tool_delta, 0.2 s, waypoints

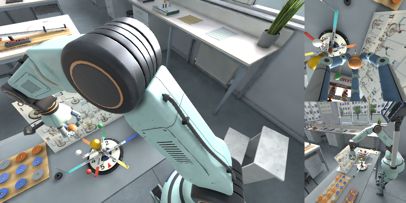R -347 505 259, 0 100 2, -35 -2 94, 30, tips 0 -23 147, 19 11 146, -20 12 146. Base. Camera 1541, 0 78 63, 100 0 0

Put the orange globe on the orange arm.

R500499502500500500485t500503499i497498499m505498498
